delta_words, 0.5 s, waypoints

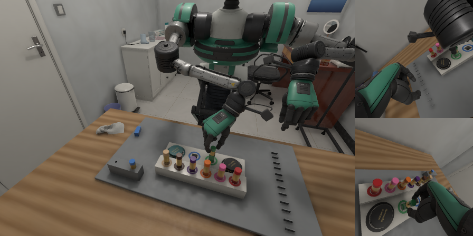R 125 415 393, 0 100 -1, -91 0 -41, 13, tips 15 28 124, 15 67 125, 6 45 63, -10 43 56, -22 42 51. L 342 321 415, 0 100 1, 31 -1 95, 15, tips 15 -26 125, 16 -68 126, 6 -43 74, -10 -40 66, -21 -39 60. Base. Camera 1292, 0 59 81, 100 0 0

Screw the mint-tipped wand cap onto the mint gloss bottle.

R right 0 ccw 50 open 2t500498500i499502500m500501508r500496509l501496507 L right 0t500500500i500500500m500500500r500500499l500500500 B500500500
